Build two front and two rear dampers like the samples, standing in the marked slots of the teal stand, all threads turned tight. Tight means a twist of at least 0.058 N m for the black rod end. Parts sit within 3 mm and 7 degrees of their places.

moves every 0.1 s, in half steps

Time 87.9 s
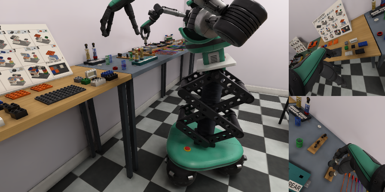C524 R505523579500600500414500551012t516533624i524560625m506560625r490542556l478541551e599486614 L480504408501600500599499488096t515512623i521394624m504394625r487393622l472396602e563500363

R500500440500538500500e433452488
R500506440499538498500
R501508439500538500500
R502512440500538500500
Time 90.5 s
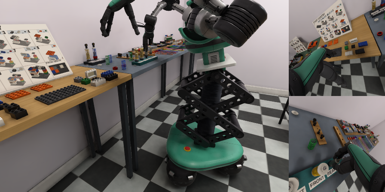C524 R505540543500600503487497599012t515533624i524560625m506560625r490543556l478542551e549461584 L480504408501600500599499488096t515512623i521394624m504394625r487393622l472396602e563500363

R500510500
R500512500
R500510500
R501508502
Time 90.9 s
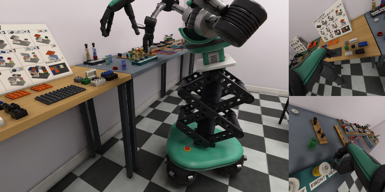C524 R505543543500600503487497599012t515533624i524560625m506560625r490543556l478542551e548462583 L480504408501600500599499488096t515512623i521394624m504394625r487393622l472396602e563500363

hold
hold
hold
R500500500t500506498i499497499m500496498
Rt500499500i500499500m500499500
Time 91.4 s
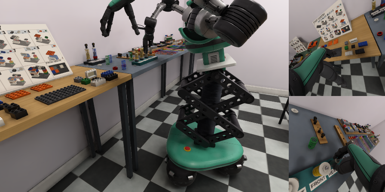C524 R505544543500600503487497599012t515533624i523560625m506560625r490543556l478542551e548463583 L480504408501600500599499488096t515512623i521394624m504394625r487393622l472396602e563500363

R500502500i500501500m500501500
Rt500499500i500502500m500502500
Rt500499500i500503500m500503500
Rt500498500i500503500m500503500
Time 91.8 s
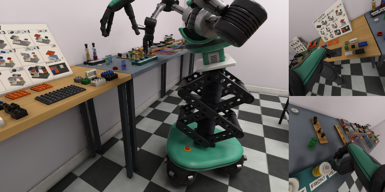C524 R505544543500600503487497599017t515531624i523562625m506563625r490543556l478542551e547463583 L480504408501600500599499488096t515512623i521394624m504394625r487393622l472396602e563500363

Rt500493500i500508500m500507500r500498504l500498503
Rr500499504
R502498499r500498507l501498506
Rt501500500i501500500m501500500r500500504l501500504
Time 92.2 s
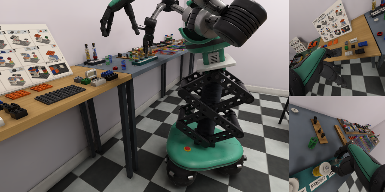C524 R505544543500600503487497599030t515524624i523570625m506569625r490541560l478540554e547463583 L480504408501600500599499488096t515512623i521394624m504394625r487393622l472396602e563500363

R500488500500498500500t500495500i500504500m501505500r500500503l501500502
R500474500500496500500r500500502l500500502
R497448500500492500500r500500502
R493424498500486500500e530468507
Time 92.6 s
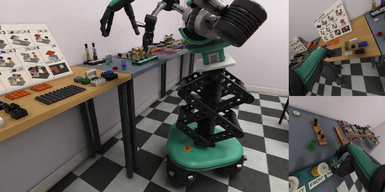C524 R505538543500600503484497599039t515520624i524573625m507574625r490541564l478540558e550461584 L480504408501600500599499488096t515512623i521394624m504394625r487393622l472396602e563500363

R478412491499482498500i500501500r500500502l500500501e527466499
R456410481499480498500r500499501e513470488
R431424469500478500500r500499501l501500501e491482472
R416444458500478500500e473490458
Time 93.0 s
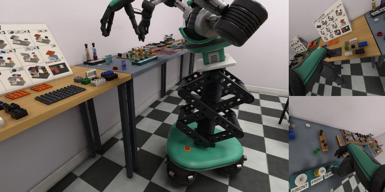C524 R496520540500600503470497595040t515519624i524574625m507574625r490541566l478540559e552455582 L480504408500600500599500488096t515512623i521394624m504394625r487393622l472396602e563500363

R407472447498478501500e459500446
R407490437498478501500
R413506428498478501500
R419518423498478501500
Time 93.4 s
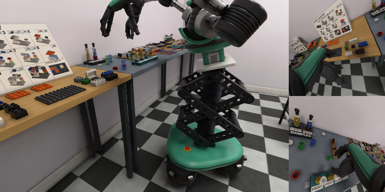C524 R477517527500600502455498589040t515519624i524574625m507574625r490540566l479540559e542456569 L480504408501600500599499488096t515512623i521394624m504394625r487393622l472396602e563500363

R429532416498478501500e453526425
R438540412498478501500
R447548410498478501500e457548430
R456554408498478501500e455572441
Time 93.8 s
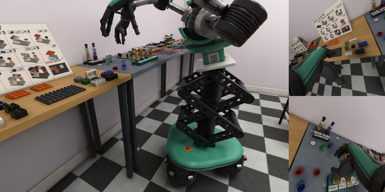C524 R464524510501600501442499581040t515519624i524574625m507574625r490540566l479540559e533464553 L480504408500600500599500488096t515512623i521394624m504394625r487393622l472396602e563500363

R464562409498478501500e457588447 Le500498500
R472570413498478501500e465592447
R480574424498480501500e475592457
R487574440498482501500e484586469
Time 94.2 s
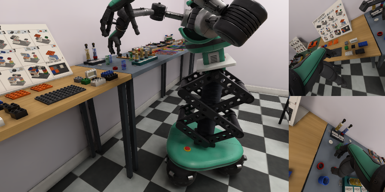C524 R457538492502600501430500571040t515519624i524574625m507574625r490540566l479540559e525482542 L480504408501600500599499488096t515512623i521394624m504394625r487393622l472396602e563500363

R493564460498486501500e491570482
R497548480500490503500e495552494
R501528494e497532502
R502512499
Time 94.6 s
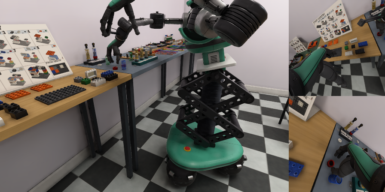C524 R456548486501600501424500566040t515519624i524574625m507574625r490540566l479540559e524493540 L480504408501600500599499488096t515512623i521394624m504394625r487393622l472396602e563500363

hold
hold
R500502500
R500514500e500518500
R502526499e500534500
